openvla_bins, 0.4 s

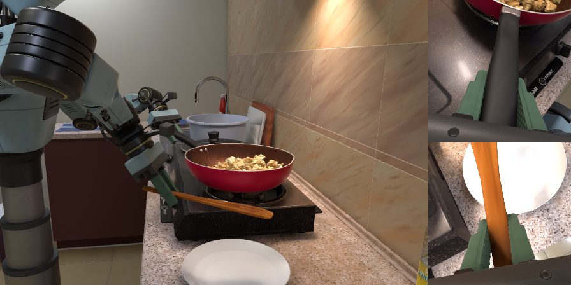R -90 120 768, 54 83 13, -13 23 -96, 21. L -126 -11 1225, 53 75 -39, -71 15 -69, 31. Camera 448, 0 -97 -23

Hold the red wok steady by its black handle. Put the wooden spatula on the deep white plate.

125 191 120 128 128 128 3 128 128 128 128 128 128 0
